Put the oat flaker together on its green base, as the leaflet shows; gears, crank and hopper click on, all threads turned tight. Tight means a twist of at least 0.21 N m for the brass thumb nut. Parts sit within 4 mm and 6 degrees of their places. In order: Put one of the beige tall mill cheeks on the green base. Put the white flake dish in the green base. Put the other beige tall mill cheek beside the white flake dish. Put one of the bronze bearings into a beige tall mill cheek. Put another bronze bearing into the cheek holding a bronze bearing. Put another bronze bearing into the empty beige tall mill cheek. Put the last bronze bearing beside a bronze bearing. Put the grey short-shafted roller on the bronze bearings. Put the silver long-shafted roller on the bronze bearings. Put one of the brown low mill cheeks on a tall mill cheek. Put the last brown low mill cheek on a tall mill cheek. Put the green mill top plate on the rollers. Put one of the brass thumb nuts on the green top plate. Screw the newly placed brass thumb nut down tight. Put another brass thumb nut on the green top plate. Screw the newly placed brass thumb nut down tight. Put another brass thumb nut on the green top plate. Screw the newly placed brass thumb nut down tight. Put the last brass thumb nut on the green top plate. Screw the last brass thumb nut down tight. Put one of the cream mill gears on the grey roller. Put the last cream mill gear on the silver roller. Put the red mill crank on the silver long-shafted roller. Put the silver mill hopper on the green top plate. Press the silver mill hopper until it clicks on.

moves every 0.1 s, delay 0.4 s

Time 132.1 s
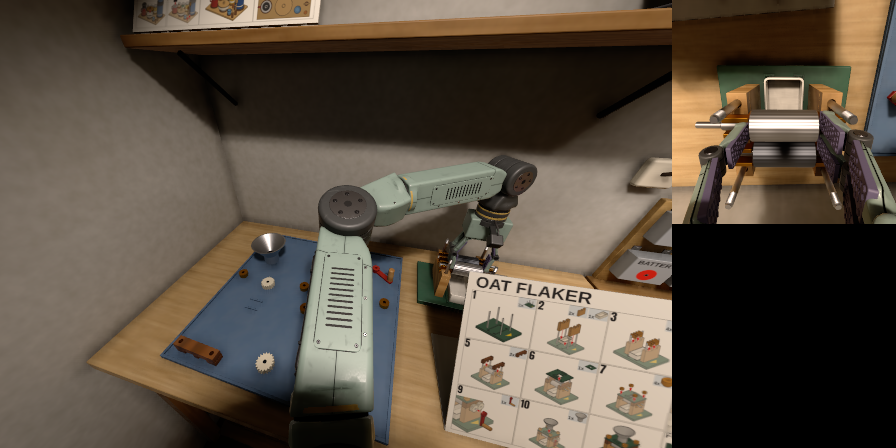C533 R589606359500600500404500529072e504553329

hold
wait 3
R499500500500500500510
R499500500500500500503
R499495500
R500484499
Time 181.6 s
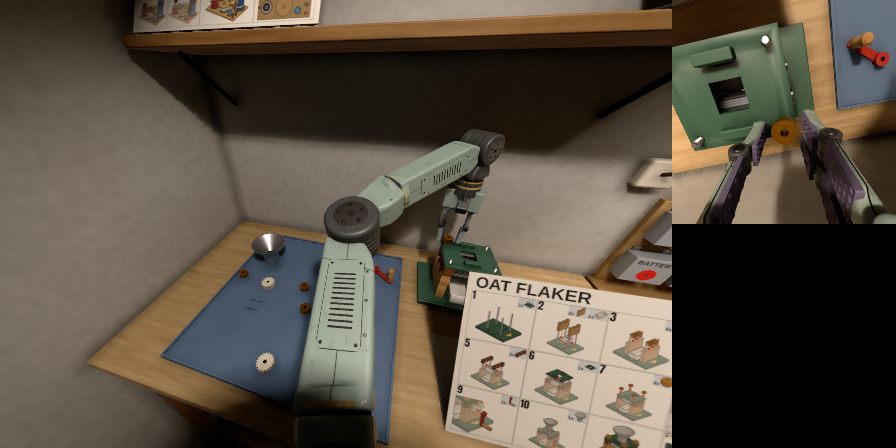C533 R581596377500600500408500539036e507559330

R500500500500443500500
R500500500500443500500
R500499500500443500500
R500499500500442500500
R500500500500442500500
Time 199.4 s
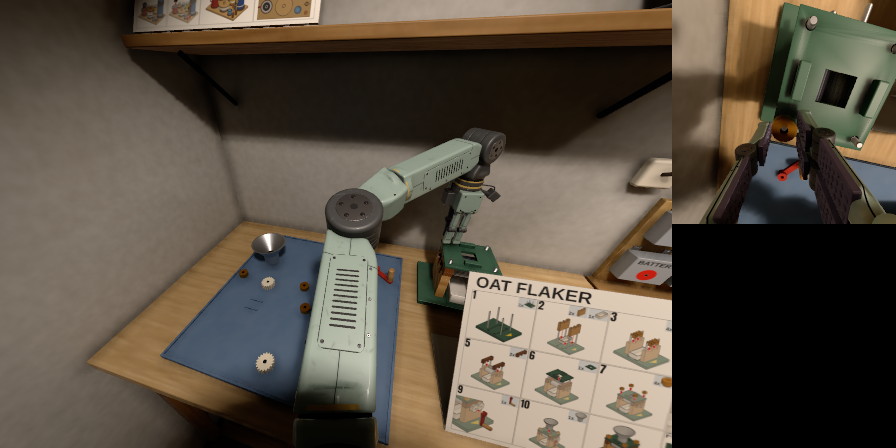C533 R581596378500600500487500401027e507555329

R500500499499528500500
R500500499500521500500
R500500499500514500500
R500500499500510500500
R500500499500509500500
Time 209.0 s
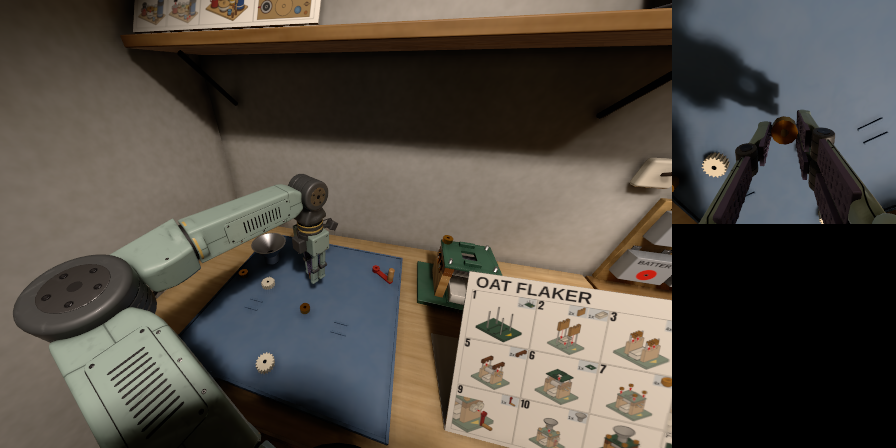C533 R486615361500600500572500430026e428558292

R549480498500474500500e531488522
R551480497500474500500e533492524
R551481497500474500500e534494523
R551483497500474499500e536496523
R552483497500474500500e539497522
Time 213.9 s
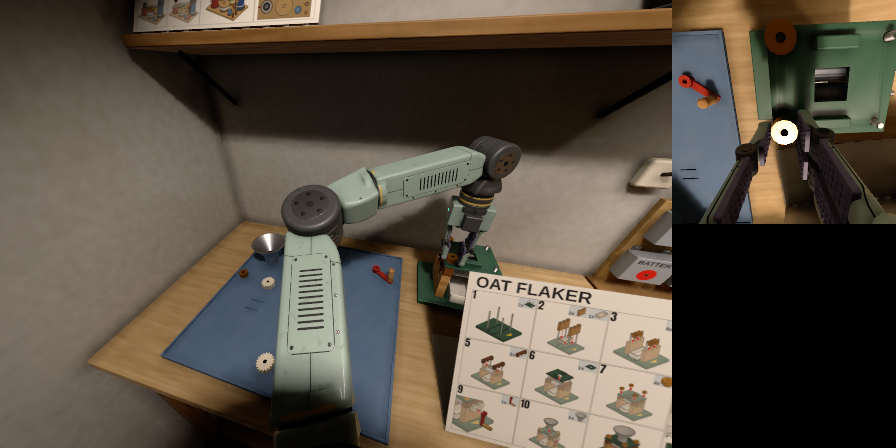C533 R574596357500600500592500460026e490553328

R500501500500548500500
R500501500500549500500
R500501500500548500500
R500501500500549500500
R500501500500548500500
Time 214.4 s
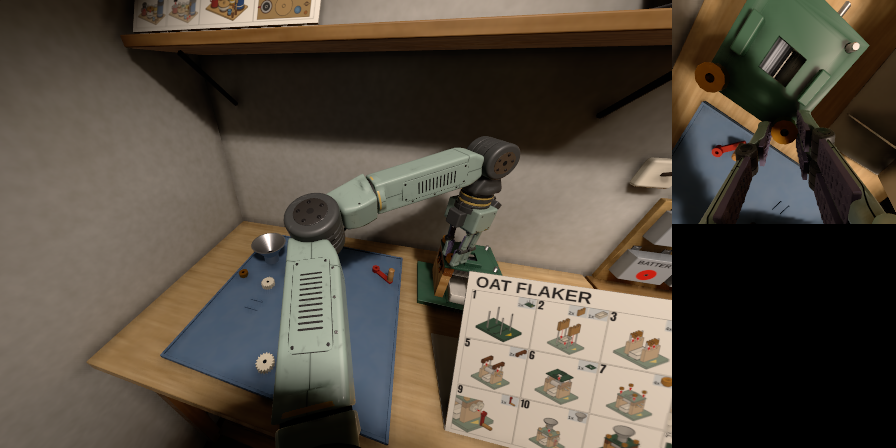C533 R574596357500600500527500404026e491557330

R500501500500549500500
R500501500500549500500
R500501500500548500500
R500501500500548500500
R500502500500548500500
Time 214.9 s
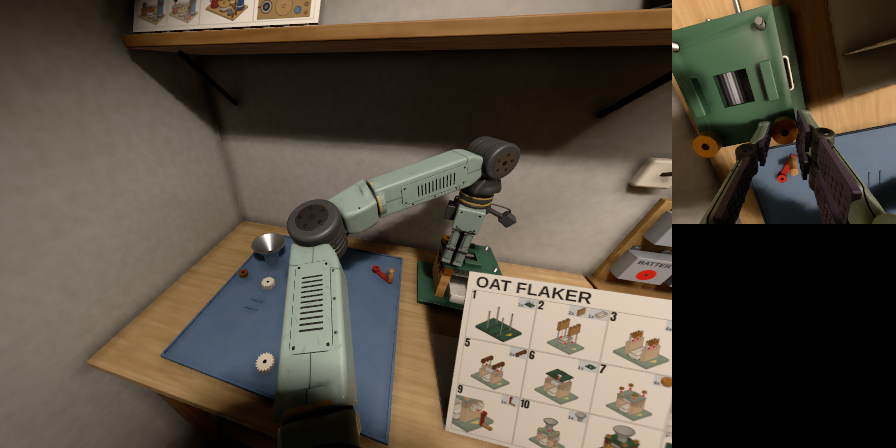C533 R574596357500600500444500417026e492561331

R500501500500548500500
R500501501500548500500
R500502501500549500500
R500501501501548500500
R500501501500547500500
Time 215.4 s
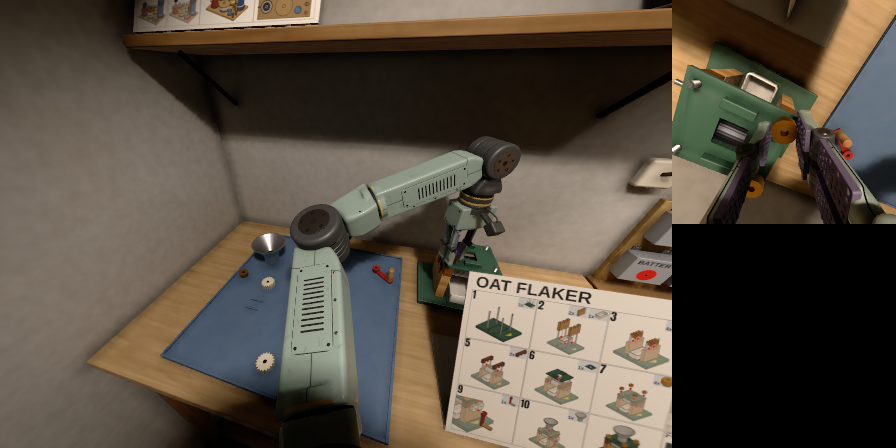C533 R574596356500600500400500490026e493564332

R500501501500544500500
R500501501500531500500
R500501501500514499500
hold
hold
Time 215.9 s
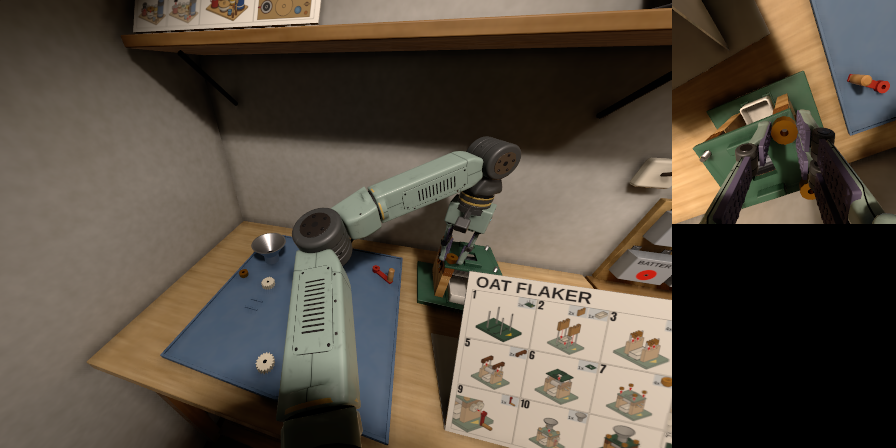C533 R574596356499600500428500569026e493566332

R500501500500481500510e494480495
R500501501500461500500e490467491
R500500501501449500500
R500499500500445500500
R500499500500443500500
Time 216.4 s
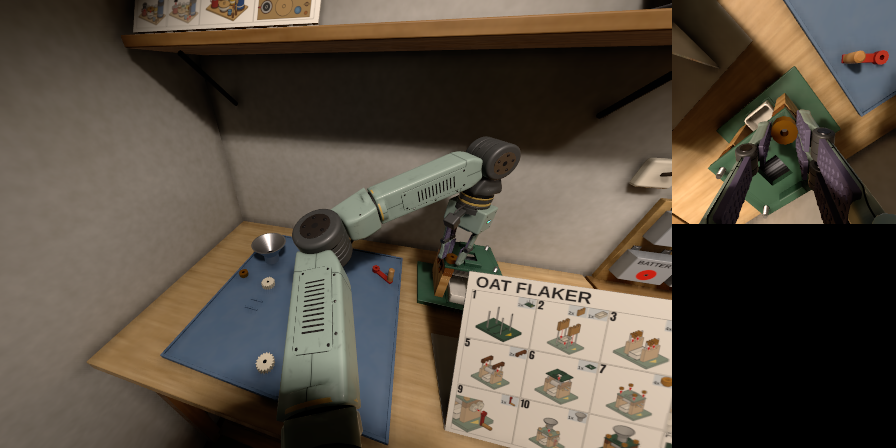C533 R574596356500600500442500581026e493567332

R500499500500443500500
R500499500500443500500
R500500500500443499500
R500500500500443500500e498493497
R500499500500443500500
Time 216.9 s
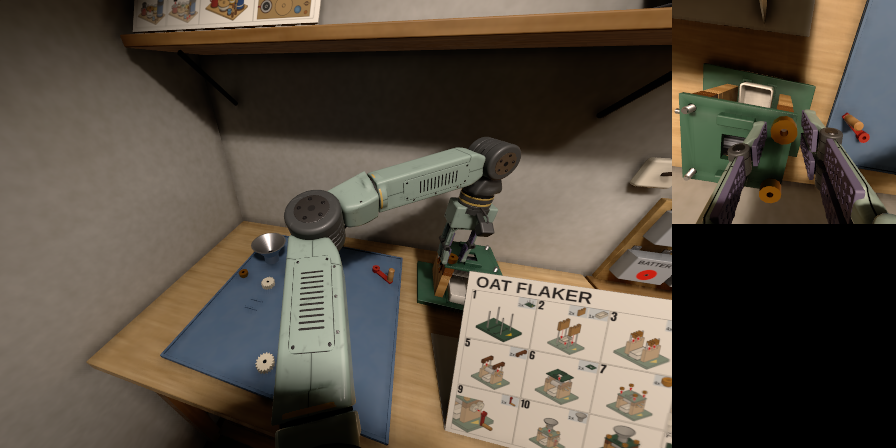C533 R574596357499600500400499499036e491555329

R501499500500443500500
R500499500500442500500
R500500500500442500500e500491496
R500500500500443500500e499498499
R500500500500442500500e500499500
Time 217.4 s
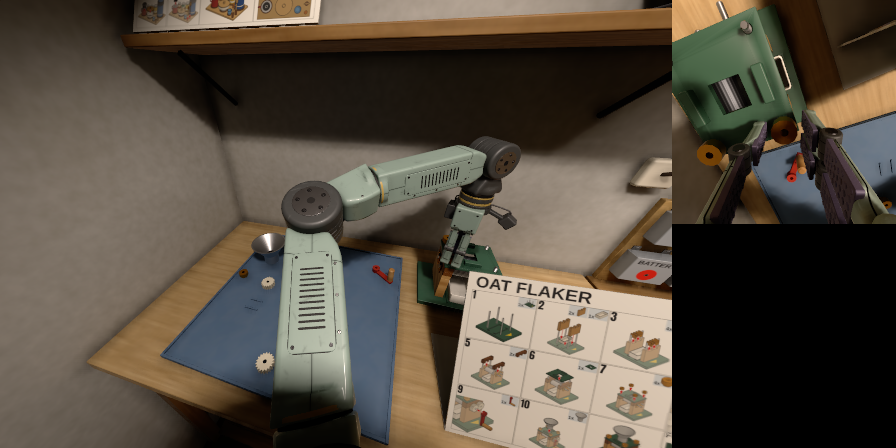C533 R574596357500600500450500414036e490551327

R500500500500442500500e500499500
R500500500500443500500e500503501
R500500500500442500500e501504502
R500500500500443500500
R500500499500443500500e500500500
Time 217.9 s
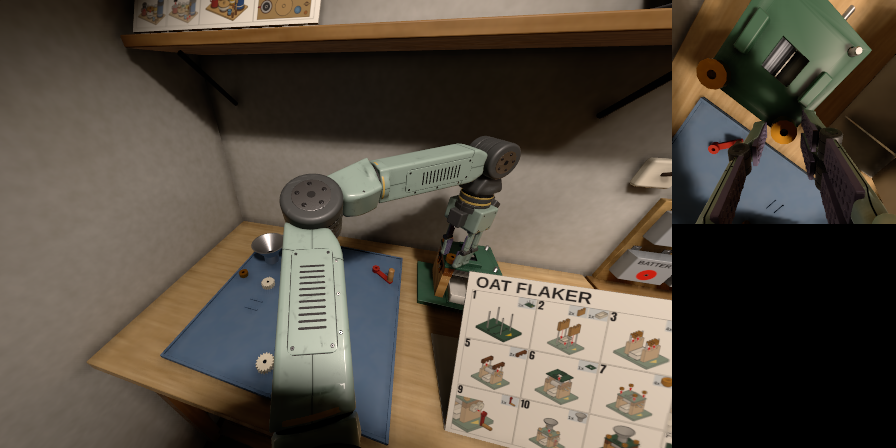C533 R574596357500600500550500413036e490547326

R500500500500443500500
R500501500500443500500e500502501
R500500500500446500500e500504502
R500500500500457500485
R500500500500490500500
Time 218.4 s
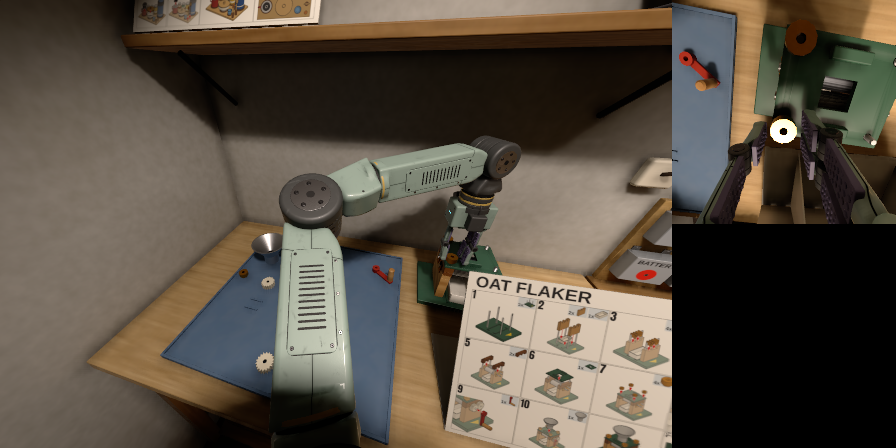C533 R574595356500600500600500498036e490547326

R500499500500526500500
R500500500500548500500
R500500500500555500500
R501500500500556500500
R501500500500558500500
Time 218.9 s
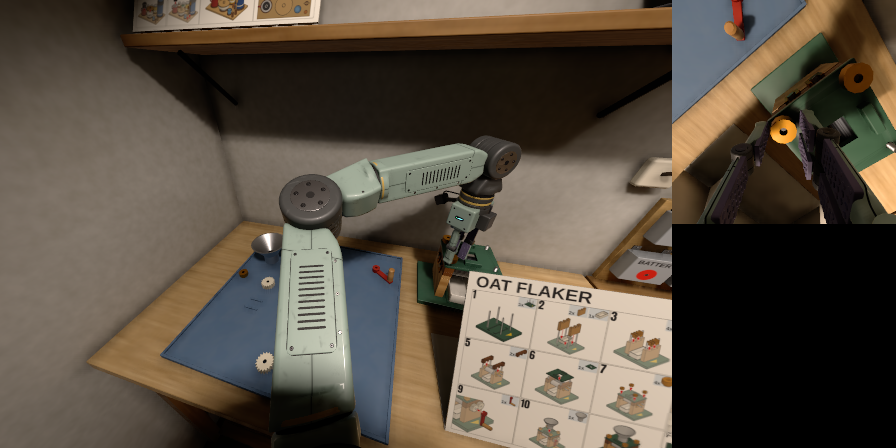C533 R574595356500600500585500553029e490547326

R501501500500557500500
R501501500500558500500
R501501500500558500500
R501501500500557500500e501505502
R501501500500557500500e500500500
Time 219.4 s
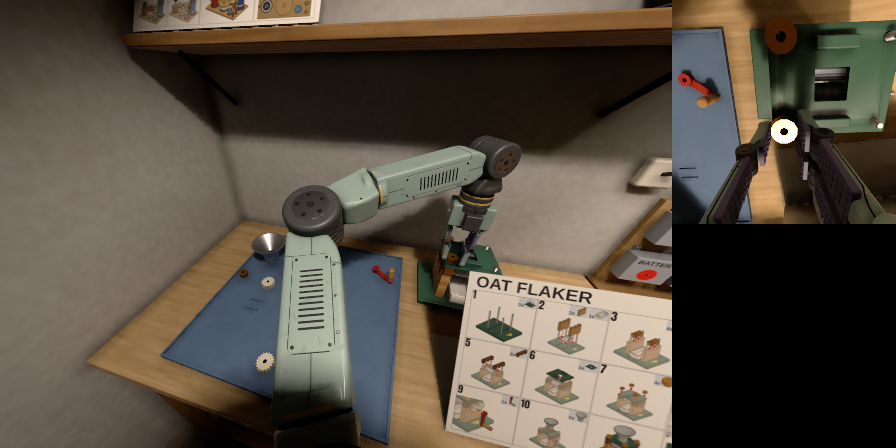C533 R574595356500600500591500458026e491553328

R501501500500558500500
R501501500500557500500
R501501500500558500500e499498499
R501501500499558500500
R500501500499558500500
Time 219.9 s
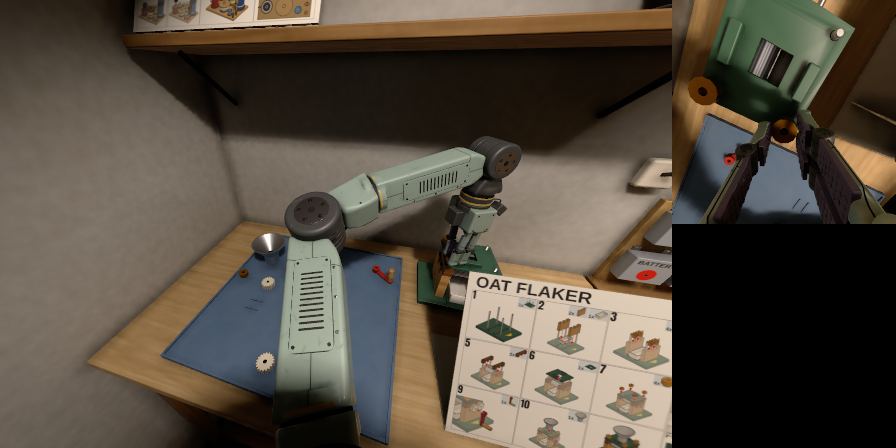C533 R574596357500600500509500400026e491556330

R500501500500558500500e499499500
R500501500500558500500e498494498
R500501500500557500500
R500501500500558500500
R500501500500558500500e498498499
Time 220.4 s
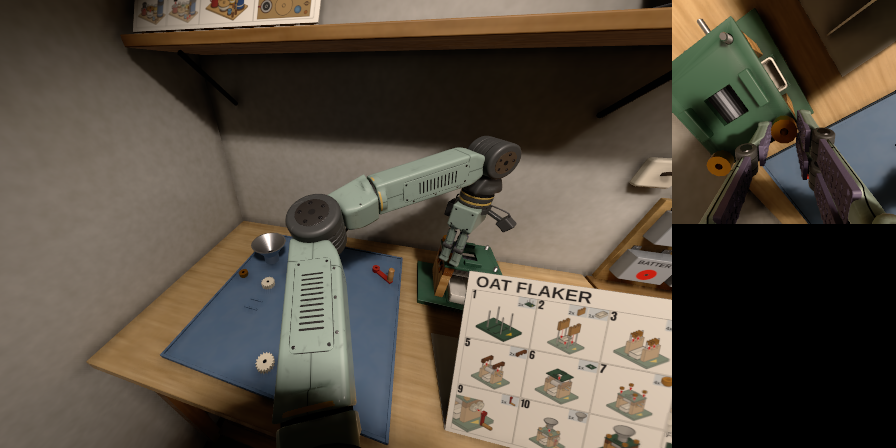C533 R574596357500600500419500442026e491558330

R500501500500556500500
R500501500500553500500
R500501500500547500500
R500501500500528500500
R500501500500510500500
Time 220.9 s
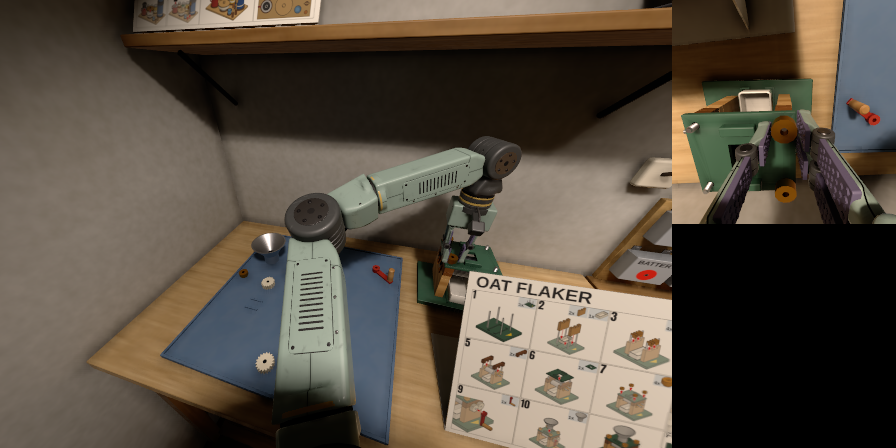C533 R574596357500600500409500541026e491557330

hold
hold
R500500500500482500510
R500500500500462500500
R500500500500450500500e498487496
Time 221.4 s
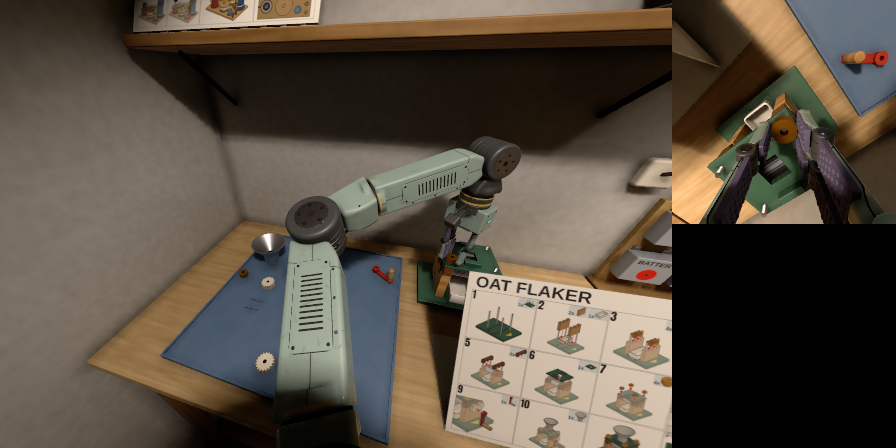C533 R574596357500600500442500582026e491559330

R500499500500445500500
R500499500500443500500
R500499500500442500500
R500500500500442500500
R500499500500443499500
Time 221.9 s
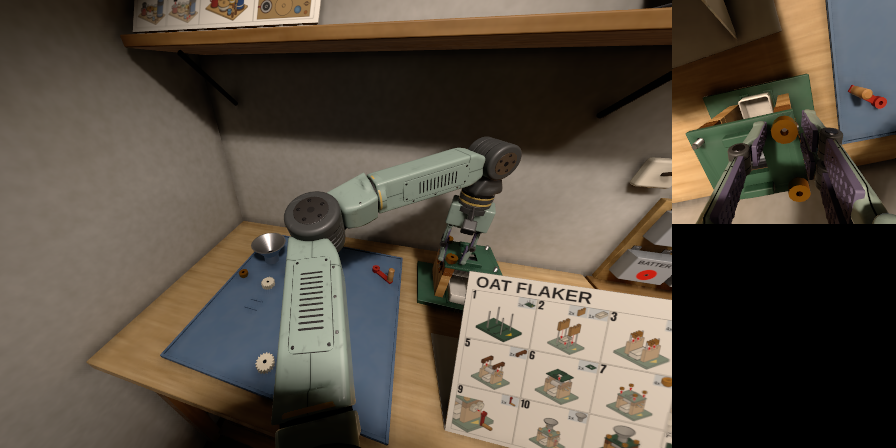C533 R574596356500600500409500540036e491556330

R500500500500442499500
R500499500500442500500
R500500500500443500500e501497499
R500499500500443500500
R500501500500442500500e500498499
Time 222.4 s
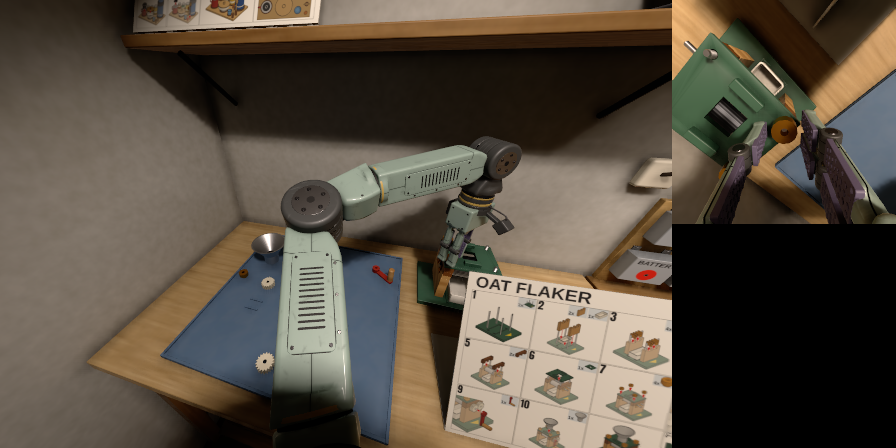C533 R574596356500600500419500441036e490550327

R500499500500442500500e500502501
R500500500500443500500
R500500501500443500500e500503501
R500500500500443500500
R501501500500443500500e499499499
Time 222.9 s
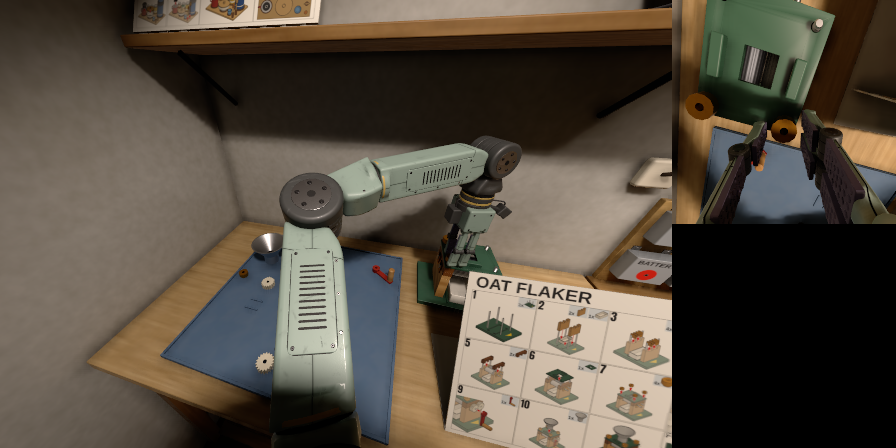C533 R574596356500600500511500401036e490547326

R500500500500443500500e499502501
R500500500500443500500
R500500500500442500500e500503501
R500499500500443500500e500502501
R500500500500447500500
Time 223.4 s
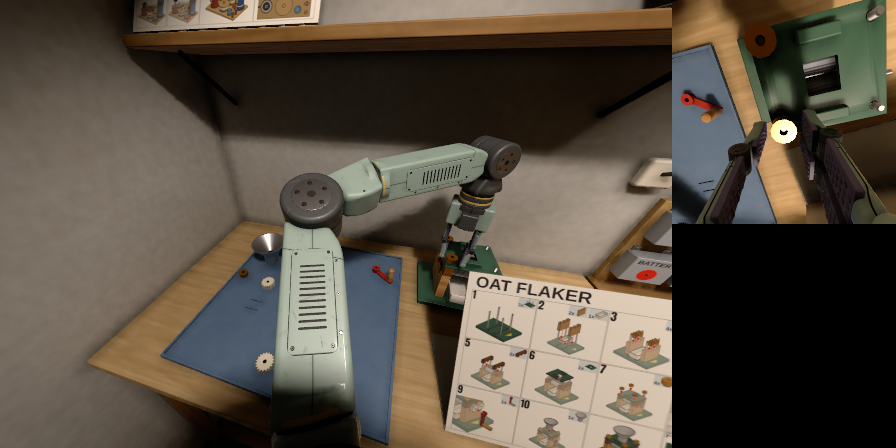C533 R574596357500600500591500458036e490547326

R500500500500458500485e500503501
R500500499500491500500
R500501500500525500500
R500500500500547500500e501513506
R501500500500555500500
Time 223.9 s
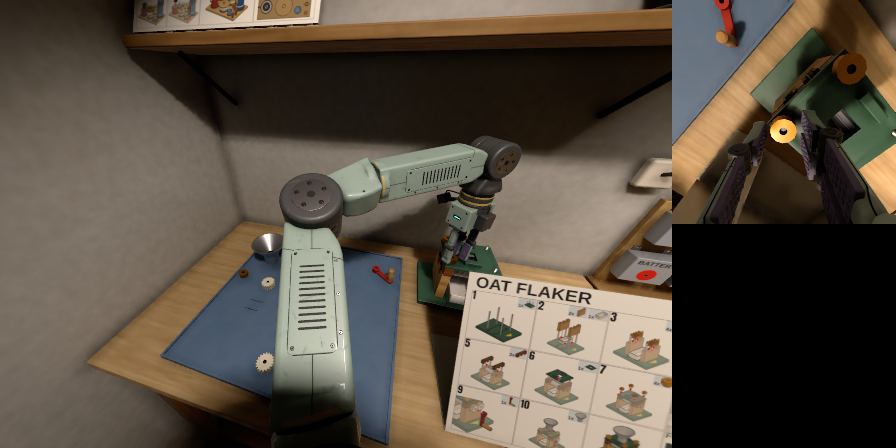C533 R574596357500600500584500554036e490547326

R501500500500558500500
R501500500500558500500
R501500500500558500500
R501500500500558499500
R501500500500558499500e499501500
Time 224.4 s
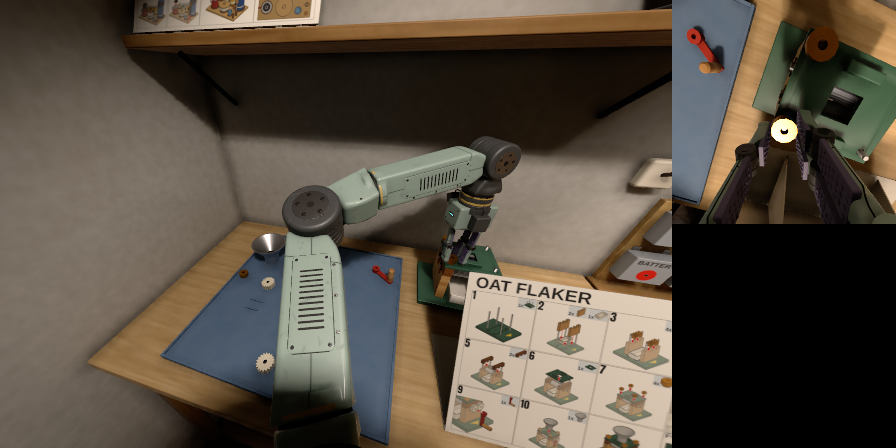C533 R574596356500600500600500499026e491553328

R501500500500558499500
R501500500500558500500
R501500500500558500500e501504501
R501500500500558500500e499495498
R501500500499557500500
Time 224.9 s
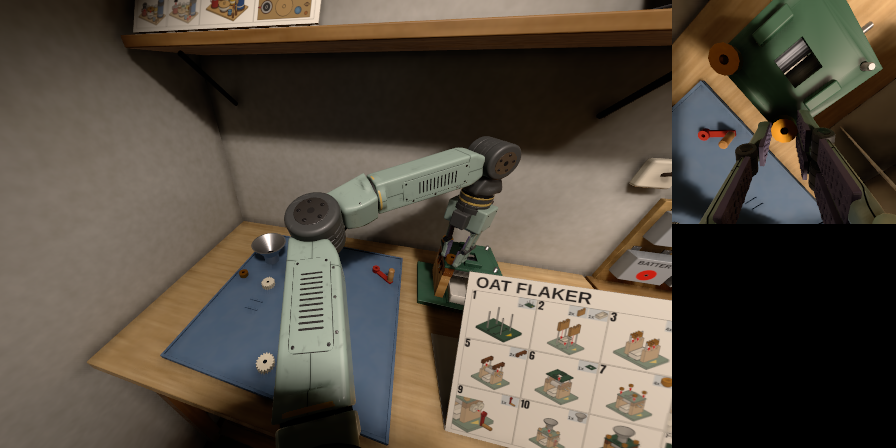C533 R574596356500600500549500413026e491557330

R501500500499558500500
R501500499500558500500e499497499
R501500499500557500500
R500500499500557500500
R500500500499558500500e500504501
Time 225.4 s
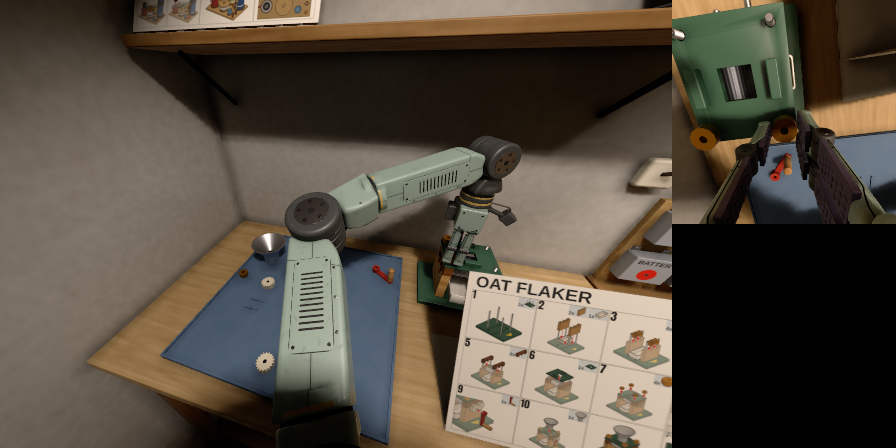C533 R574596357500600500449500414026e491557330

R500500499499558500500e499495498
R500500499500559500500
R500500500500558500500
R500500500500552500500
R500500500500545500500
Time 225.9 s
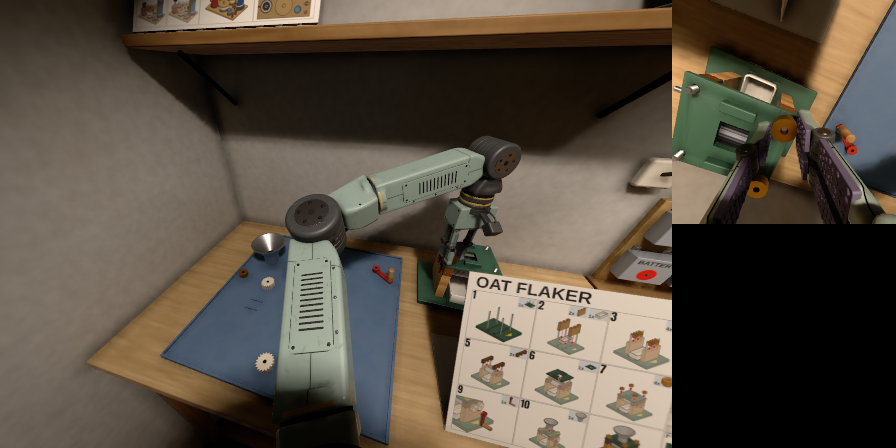C533 R574596357500600500400500500026e491558330

R500500500500528500500
hold
hold
R500500500500500500500
R500500500500497500510
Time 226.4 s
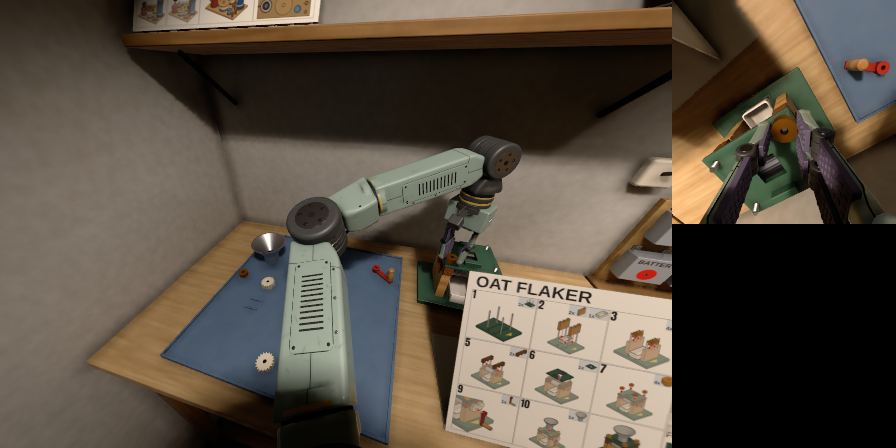C533 R574596356500600500439500580026e492559331

R500500500500482500500
R500500500500464500500
R500500500500453500500
R500500500500447500500
R500500500500444500500
R500500500500443500500
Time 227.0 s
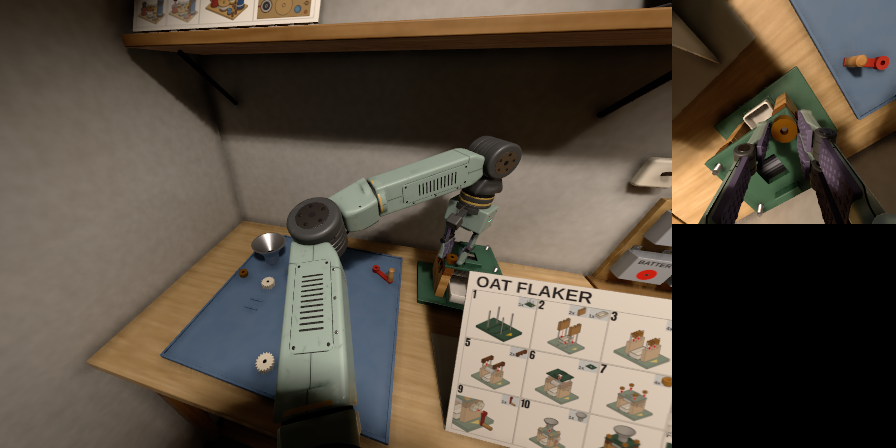C533 R574596356500600500434500575032e492559330

R499500500500443500500
R500499500500444499500
R500500500500443499500e498485495
R500500500500443500500
R500500500500443500500
